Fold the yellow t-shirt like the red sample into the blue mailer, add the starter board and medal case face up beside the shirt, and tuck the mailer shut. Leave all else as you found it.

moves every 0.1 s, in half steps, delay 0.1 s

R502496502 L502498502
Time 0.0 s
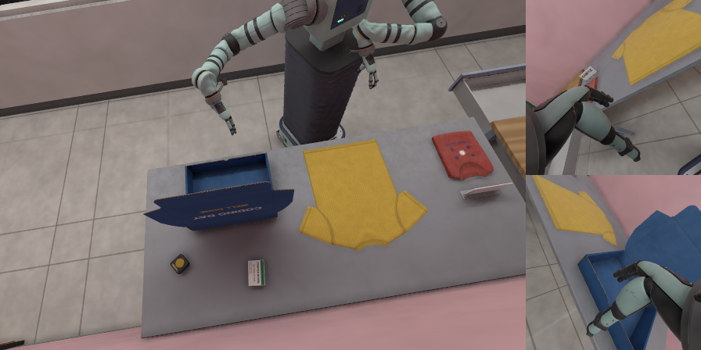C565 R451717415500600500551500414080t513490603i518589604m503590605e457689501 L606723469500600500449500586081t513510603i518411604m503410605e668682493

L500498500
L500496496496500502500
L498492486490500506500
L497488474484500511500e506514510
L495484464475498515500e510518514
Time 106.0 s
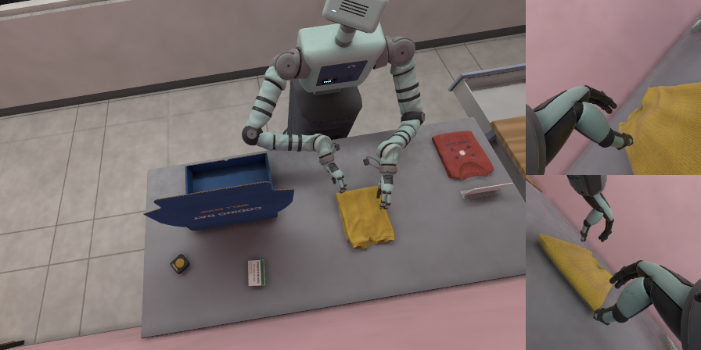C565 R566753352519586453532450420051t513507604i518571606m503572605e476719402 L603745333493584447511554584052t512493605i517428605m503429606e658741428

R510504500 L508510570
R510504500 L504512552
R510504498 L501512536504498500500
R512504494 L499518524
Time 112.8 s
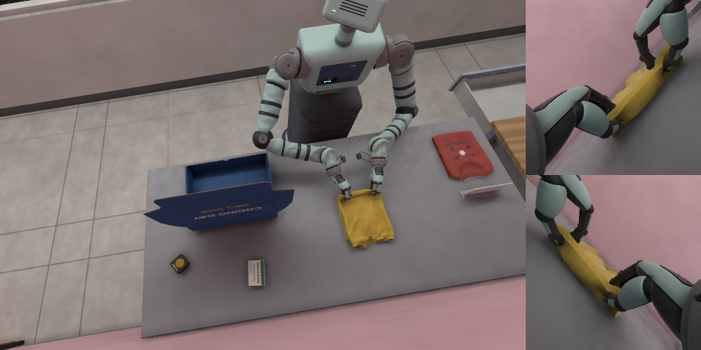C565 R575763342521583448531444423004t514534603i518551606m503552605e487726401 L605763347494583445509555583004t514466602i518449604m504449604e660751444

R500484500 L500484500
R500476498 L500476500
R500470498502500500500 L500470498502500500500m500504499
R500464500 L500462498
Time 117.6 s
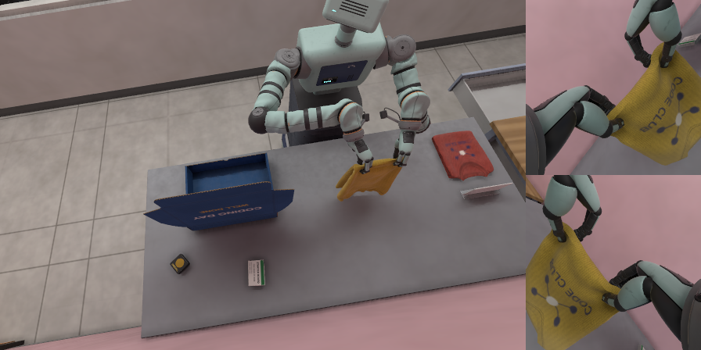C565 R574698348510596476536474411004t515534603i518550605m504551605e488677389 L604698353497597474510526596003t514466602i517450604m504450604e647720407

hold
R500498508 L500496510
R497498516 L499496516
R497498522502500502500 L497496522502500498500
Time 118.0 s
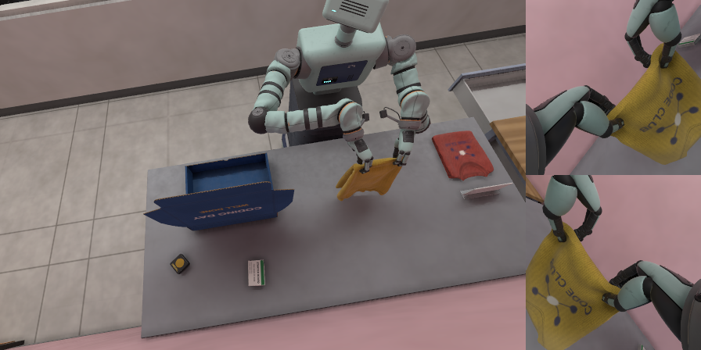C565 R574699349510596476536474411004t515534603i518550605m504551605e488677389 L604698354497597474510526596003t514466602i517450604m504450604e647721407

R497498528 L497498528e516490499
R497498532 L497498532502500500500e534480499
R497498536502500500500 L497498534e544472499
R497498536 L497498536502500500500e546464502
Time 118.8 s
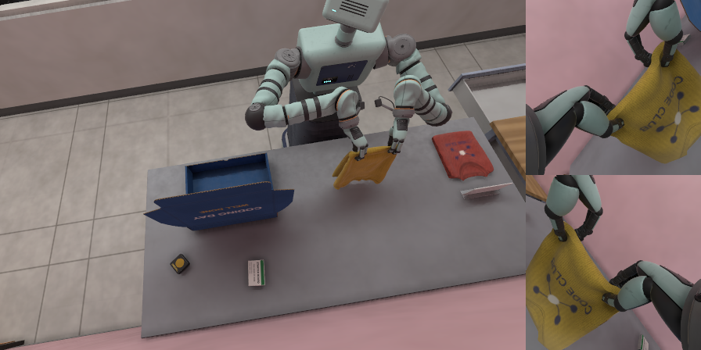C565 R572699363509597478537476410004t515534603i518550605m504551605e485673390 L602699367498597476510524597003t514466602i517450604m504450604e662709407

R497498536 L497496534e526462503
R497498536502500500500 L495496534e524464505
R495498536 L495498536502500500500e522460505
R495498534502500502500 L495498534e516468505
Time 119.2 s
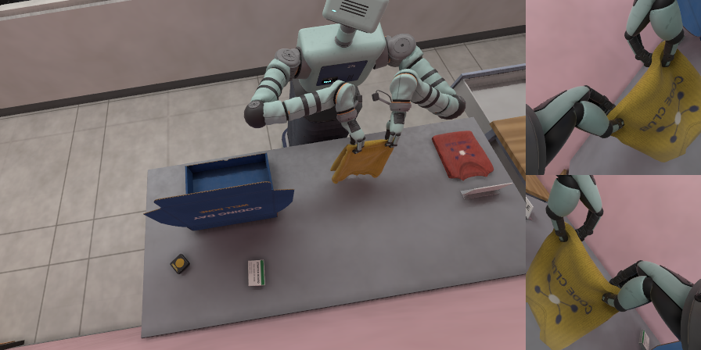C565 R571699370509597479536477410004t515534603i518550605m504551605e485671391 L601699374498597478510522597003t514466602i517450604m504450604e669700408

R497500530504500502500 L497498528504502500500
R499498524 L497496522
R499498518 L497498516502500500500
L500498510
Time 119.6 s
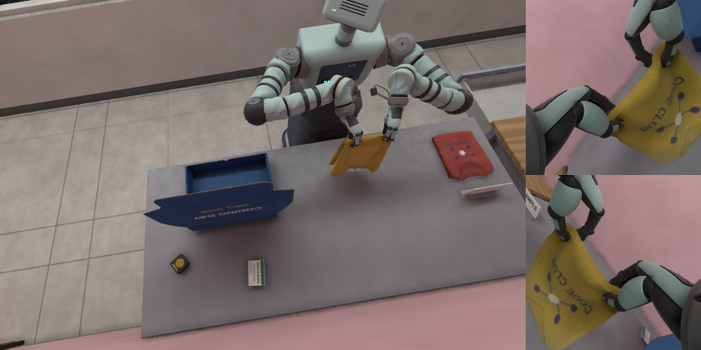C565 R570700376508598480537479409004t515534603i518550605m504551605e485668392 L601700379498598479510521597003t514466602i517450604m504450604e671693409

hold
hold
hold
hold
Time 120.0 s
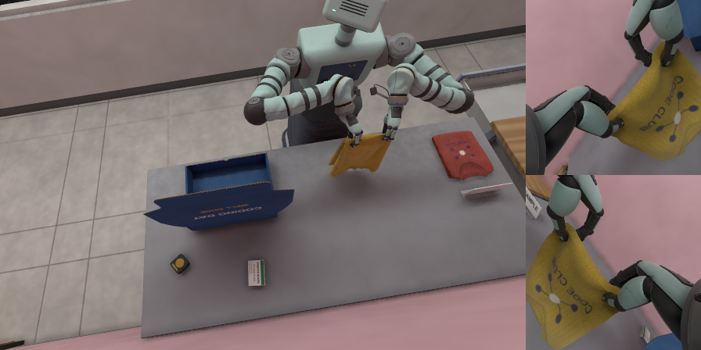C565 R570700376508598481537479409004t515534603i518550605m504551605e485667392 L601700380498598480510520597003t514466602i517450604m504450604e672692409

B495494501
B488485502
B480476503
B474468504
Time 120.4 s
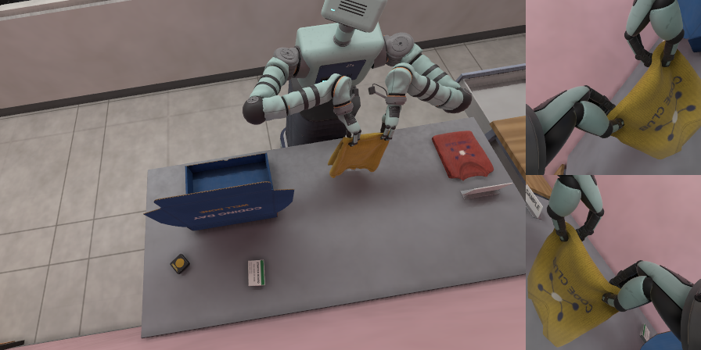C565 R568700378507598481537480409004t515534603i518550605m504551605e482667394 L598700382497598480509520598004t514466602i517450604m504450604e669692412

R488494510 L488492510 B468460504
B463455505
B461452506
B460450506
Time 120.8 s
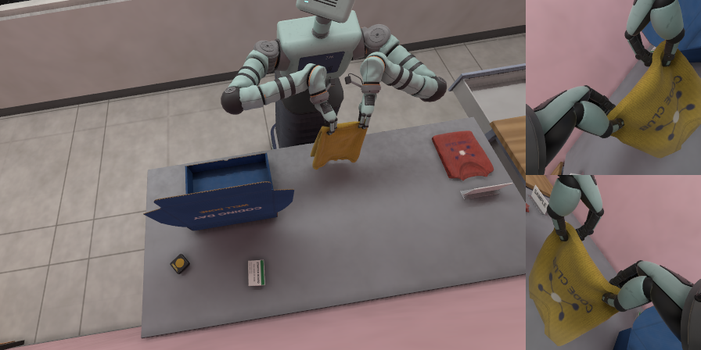C565 R548700392508598481538479410004t515534603i518550605m504551605e465667405 L578700396498598480508520598003t514466602i517450604m504450604e652692425

B461451505
B463455505
B467459505
B472465504
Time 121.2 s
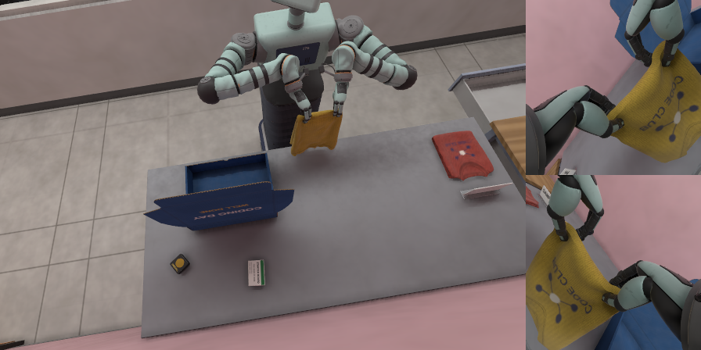C565 R527700406509598481540479411004t515534603i518550605m504551605e444667417 L557700411499598480507520598003t514466602i517450604m504450604e630692441

B478474503
B486483502
B494492501
B499493500
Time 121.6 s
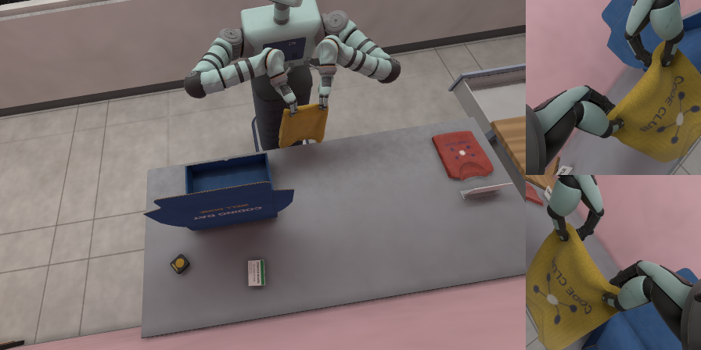C565 R516700413509598481541479411004t515534603i518550605m504551605e432668424 L547700418499598480506520598003t514466602i517450604m504450604e618693450

B501485500
B501474500
B500463500
B500453500
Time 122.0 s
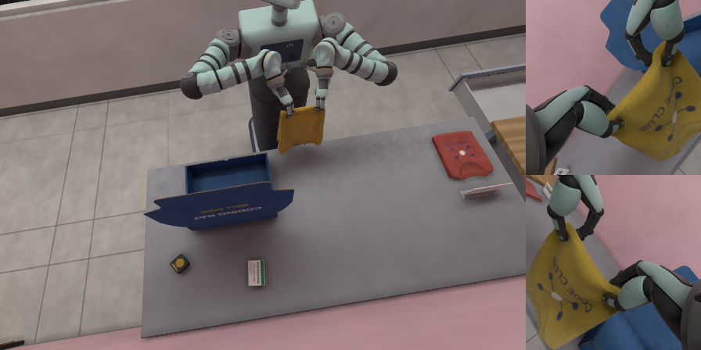C565 R511700411508598481541479411004t515534603i518550605m504551605e425668424 L541700416498598480506520598003t514466602i517450604m504450604e611692449

B500445500
B500440500
B500436501
B500435501
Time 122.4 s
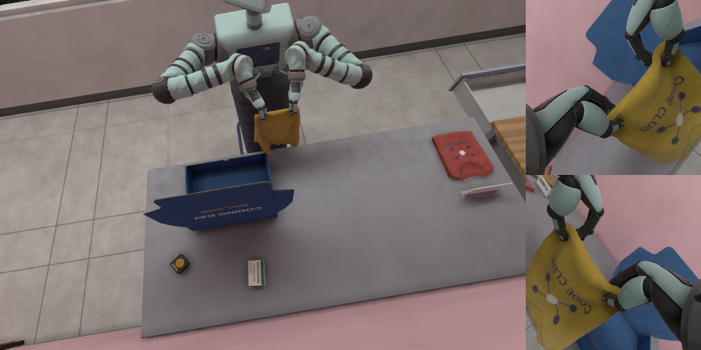C565 R485700408509598481541479411004t515534603i518550605m504551605e402667421 L515700413499598480506520598003t514466602i517450604m504450604e588692446

B500437500
B500440500
B500445500
B500453500
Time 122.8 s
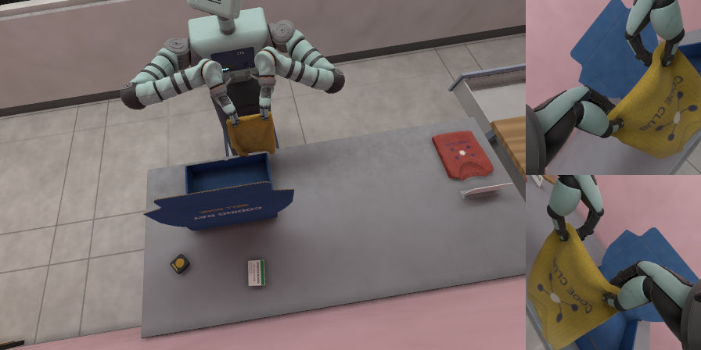C565 R457700404509598481541479411004t515534603i518550605m504551605e375667417 L487700409499598480506520598003t514466602i517450604m504450604e561692442

B500463500
B500474500
B500485500
hold
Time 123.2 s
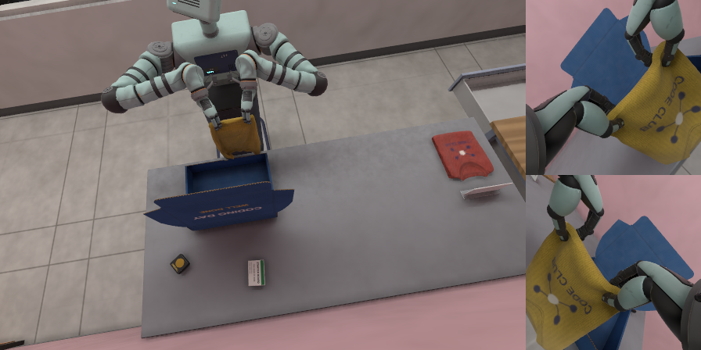C565 R442700402509598481541479411004t515534603i518550605m504551605e359667414 L473700407499598480506520598003t514466602i517450604m504450604e545692440

hold
hold
hold
hold
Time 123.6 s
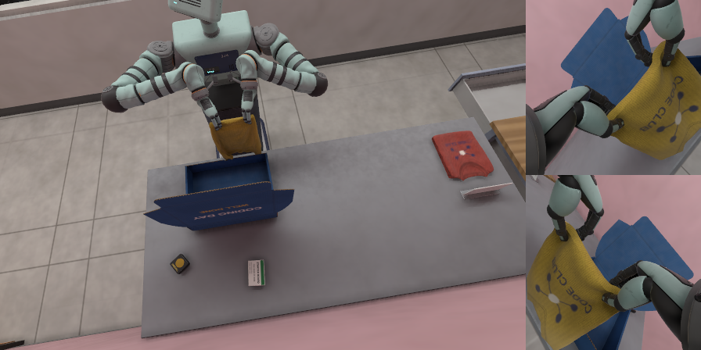C565 R443700402509598481541479411004t515534603i518550605m504551605e357667414 L474700407499598480506520598003t514466602i517450604m504450604e543692440

hold
hold
hold
hold
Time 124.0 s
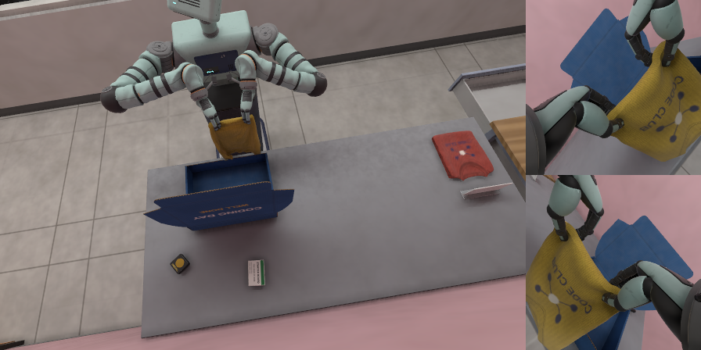C565 R443700402509598481541479411004t515534603i518550605m504551605e357667414 L473700407499598480506520598003t514466602i517450604m504450604e543692440

hold
hold
hold
hold
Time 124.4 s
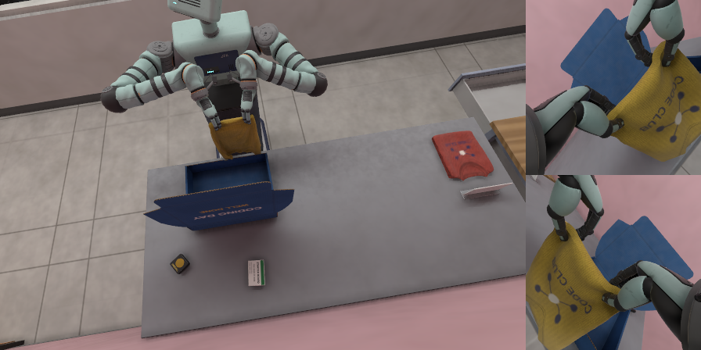C565 R443700402509598481541479411004t515534603i518550605m504551605e357667414 L473700407499598480506520598003t514466602i517450604m504450604e543692440

hold
hold
hold
hold
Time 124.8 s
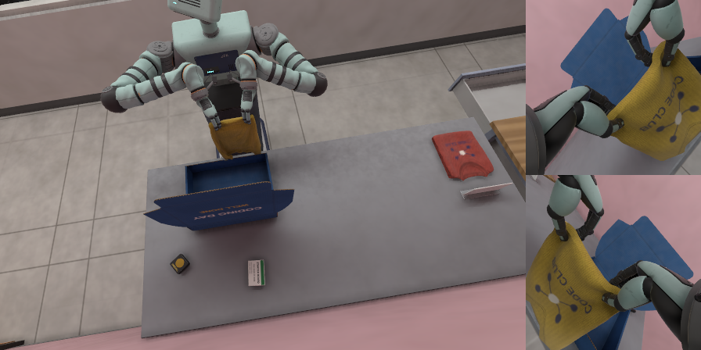C565 R443700402509598481541479411004t515534603i518550605m504551605e357667414 L473700407499598480506520598003t514466602i517450604m504450604e543692440

hold
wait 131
R498498498 L498498498
R496502490 L496500492
R497504484500502500500 L497504484500502500500
